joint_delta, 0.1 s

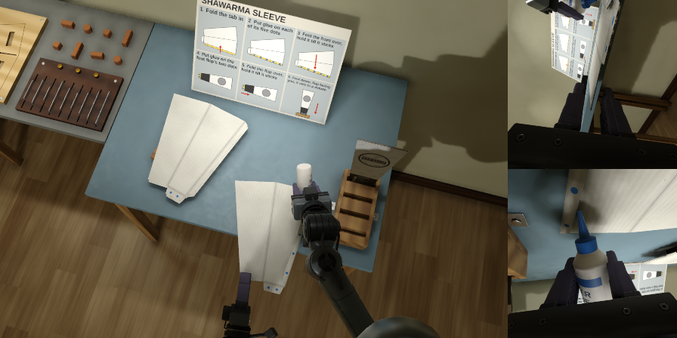R joints 13 -7 -27 82 26 -51 -4, 620 -46 844, 71 6 -70, -8 100 0, 39. L joints -15 20 -50 84 48 21 112, 394 119 782, 99 -17 0, 0 0 -100, 26. Torso joints 457. Base. Camera 214 98 2091, 35 -1 -94, -3 -100 0

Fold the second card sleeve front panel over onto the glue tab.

R514497513481490505505462 L501500500499499500500500 B500500500
